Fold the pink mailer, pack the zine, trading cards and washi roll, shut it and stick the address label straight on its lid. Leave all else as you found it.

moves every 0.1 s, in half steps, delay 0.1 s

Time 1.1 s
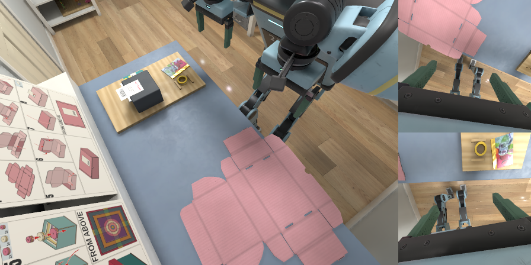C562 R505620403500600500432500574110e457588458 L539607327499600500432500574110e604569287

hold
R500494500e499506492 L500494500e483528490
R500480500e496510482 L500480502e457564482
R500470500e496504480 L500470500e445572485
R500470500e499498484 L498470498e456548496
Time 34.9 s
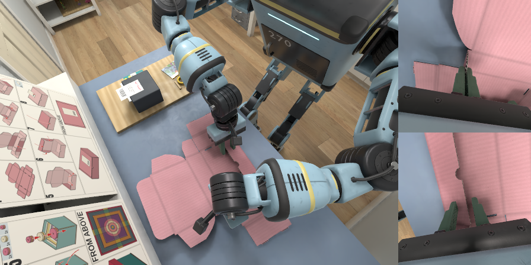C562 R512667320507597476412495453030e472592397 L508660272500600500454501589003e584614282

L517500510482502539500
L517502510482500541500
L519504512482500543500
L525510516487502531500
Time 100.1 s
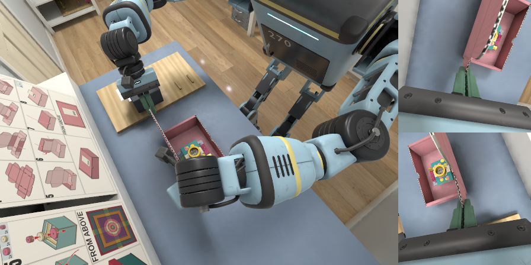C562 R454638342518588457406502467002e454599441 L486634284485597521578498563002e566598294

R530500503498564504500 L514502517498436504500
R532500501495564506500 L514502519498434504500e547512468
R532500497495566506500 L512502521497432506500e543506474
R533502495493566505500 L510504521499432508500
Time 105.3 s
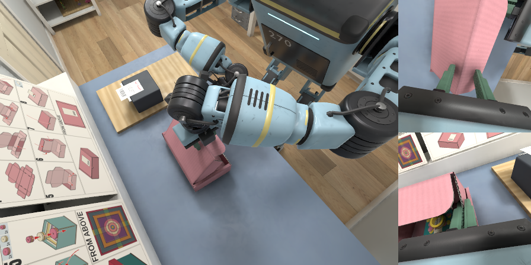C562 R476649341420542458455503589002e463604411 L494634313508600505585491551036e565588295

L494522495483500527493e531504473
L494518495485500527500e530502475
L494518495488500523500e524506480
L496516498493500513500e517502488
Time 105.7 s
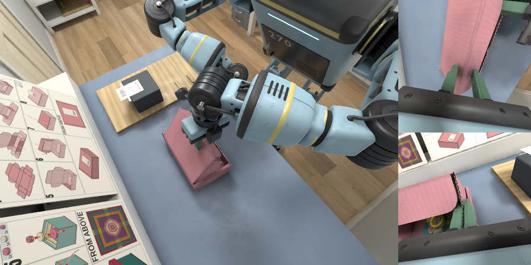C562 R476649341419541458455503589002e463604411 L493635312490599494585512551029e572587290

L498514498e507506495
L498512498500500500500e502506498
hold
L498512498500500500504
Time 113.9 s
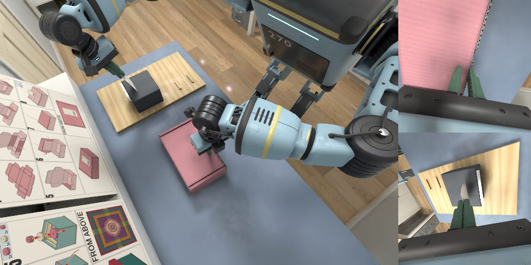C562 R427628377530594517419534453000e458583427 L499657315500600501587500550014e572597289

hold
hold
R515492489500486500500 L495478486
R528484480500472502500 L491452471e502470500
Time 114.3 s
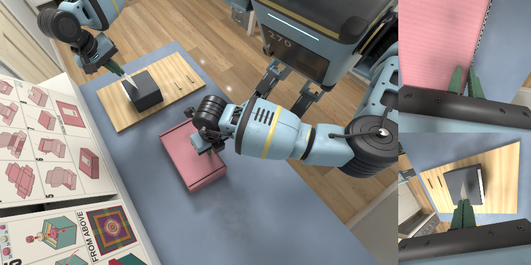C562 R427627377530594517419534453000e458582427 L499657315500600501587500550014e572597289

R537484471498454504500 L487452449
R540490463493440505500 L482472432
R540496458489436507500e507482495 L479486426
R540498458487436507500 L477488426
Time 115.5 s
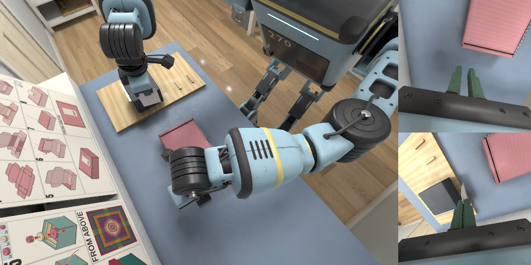C562 R452625353495598517528518406000e463577420 L488644279500600501587499549014e564593296

R542516462515436509500
R542516464517436514500
R542520464516434518500
R540520463514434521500
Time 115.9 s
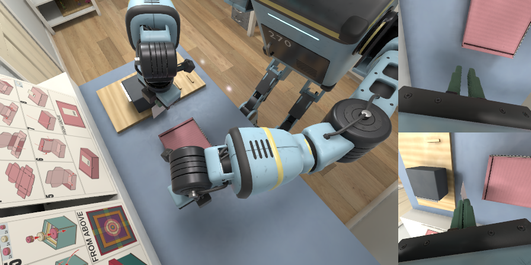C562 R462629344476595521571532438000e467576410 L488644279500600500587500549014e564593296

R542520464512434523500e525490468
R542520464510434523500e525486472
R541520466506434525500
R541520466502434524500
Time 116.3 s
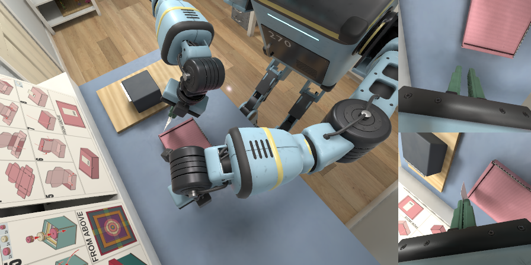C562 R471633336451586510584550482000e473574402 L488644279500600500587500549014e564593296

R541520466500436524500
R542520464498436526500
R542520464494436524500
R544520464490440523500
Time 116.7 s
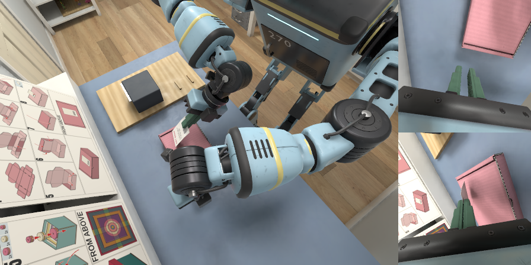C562 R480638328436575482572566521000e475574400 L488644279500600500587500549014e564593295

R541520466488464523500e520500476
R539518467488488519500
R524512478493498511500
R509504493
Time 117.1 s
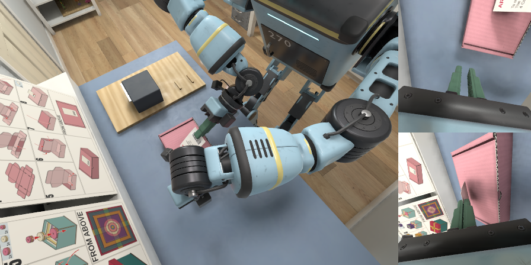C562 R489642321432562461554578530000e479574395 L488644279500600500587500549014e564593296

hold
hold
hold
hold
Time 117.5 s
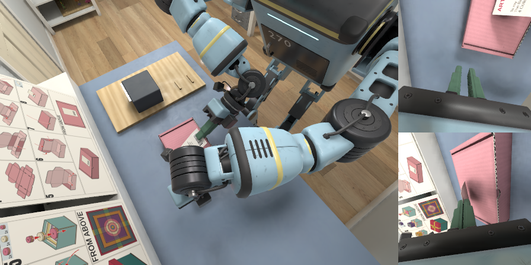C562 R489642320431561461554579530000e481575393 L488644279500600500587500549014e564593295

hold
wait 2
R500516500 L486502539
R498530500 L473504578e484494517
R496536500 L467504593
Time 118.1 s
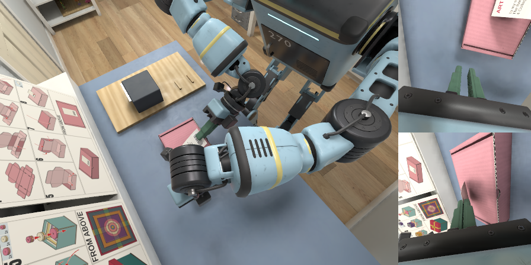C562 R489643320431562461554579530000e481576393 L487644282500600500587500549014e563593296

R496536500 L467502591
R500536498 L467504591
R500534500 L470510588
R500520500 L475532572
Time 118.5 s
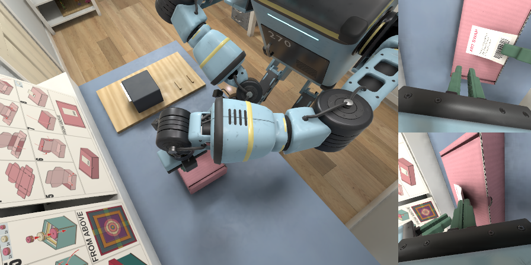C562 R488650320431562461554579530000e481581391 L481645300500600500587500549014e557593302

L483554549e486520521
L492552523e491522511
L499534506e498516502
L500524500
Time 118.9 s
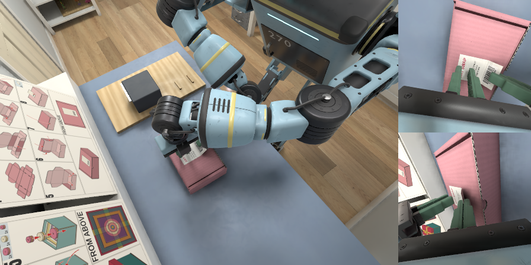C562 R488654320431561461554579530000e481582390 L476654313500600500587500549014e553597307

L500518500
L500512500
R500500500500500500512 L500512500
R500494500
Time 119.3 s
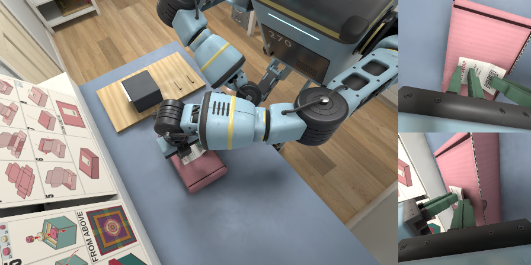C562 R488654320431562461554579530000e481582390 L476656313500600500587500549014e553598307

R502490500
R519480510
R526468522 L500510500
R504458547 L500500500
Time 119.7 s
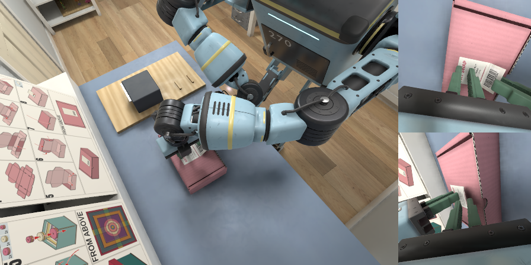C562 R489653320431561461554579530012e481581391 L476656313500600500587500549014e553598307

R473452570 L504488502
R460448583 L521480512
R462446585 L540482522
R462446583 L548496525
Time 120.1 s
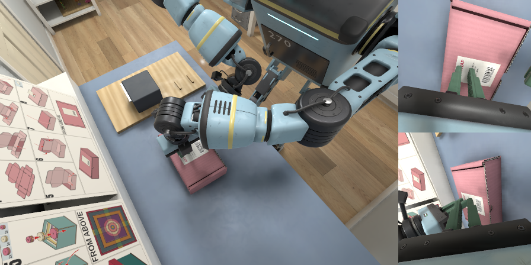C562 R487641335431561461554579530012e474572402 L478654315500600500587500549014e555597305

R463450577 L544508524
R475470548 L527522517
R490492517 L510528505e505508494
L502520498
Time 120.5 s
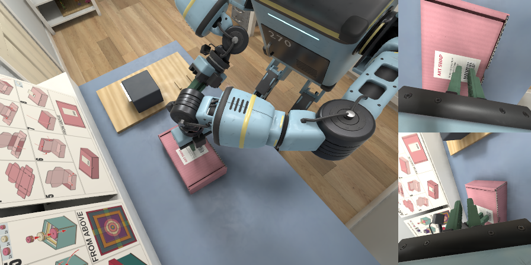C562 R480632350431561461554579530012e468565419 L486656319500600500587500549014e561597298

hold
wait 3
R498502498
hold
R498500498
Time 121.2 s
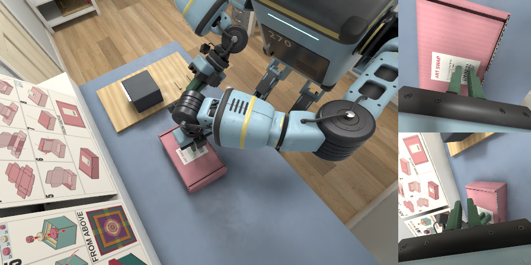C562 R480632350431561461554579530012e468565419 L487657320499600500587501549014e561597298

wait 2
R500500498500500500540 L505472488
R500500498500500500540 L512436475500500498540
R500500500500500500540 L525426452500500500540
R500500500500500500528 L538442433500500500540e544466464
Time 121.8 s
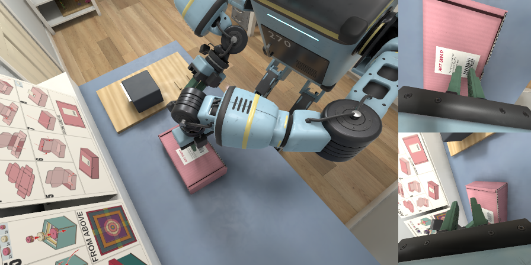C562 R480632350431562461554579530032e468565419 L488650317500600500587500549018e563594296

L543454422500500500528
L541460425
L526478454
R500500502
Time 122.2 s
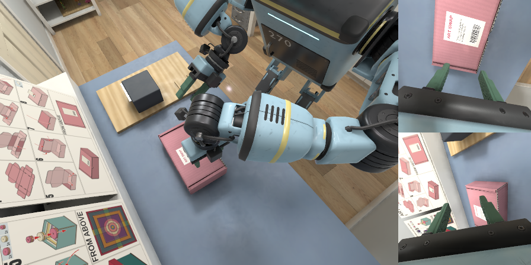C562 R480632350431561461554579530060e468565419 L495640303499600500587501549061e573588288

hold
hold
L500500498
hold
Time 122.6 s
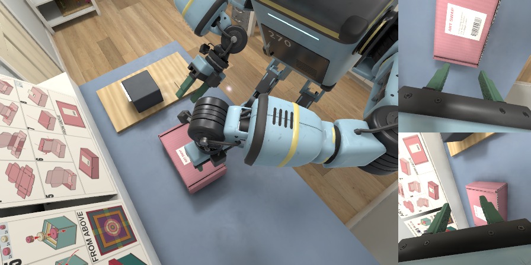C562 R479632350431562461554579530060e468565419 L498638300500600500587500549061e574588288

R502500500 L500500500
hold
hold
hold
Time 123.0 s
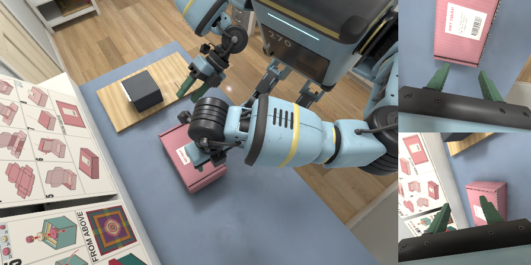C562 R480632350431562461554579530060e468565419 L498638300500600500587500549061e574588288

hold
hold
hold
hold
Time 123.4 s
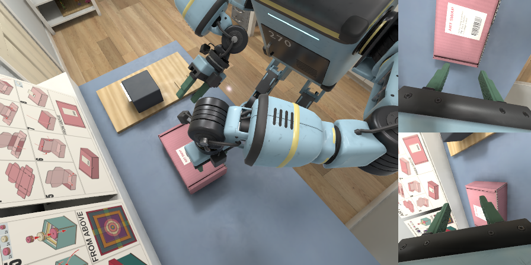C562 R480632350431562461554579530060e468565419 L498638300500600500587500549061e574588288

hold
hold
hold
hold
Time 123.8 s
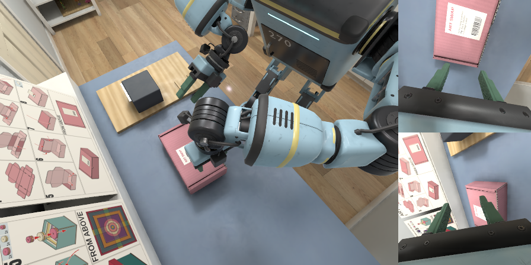C562 R480632350431562461554579530060e468565419 L498638300500600500587500549061e574588288

done
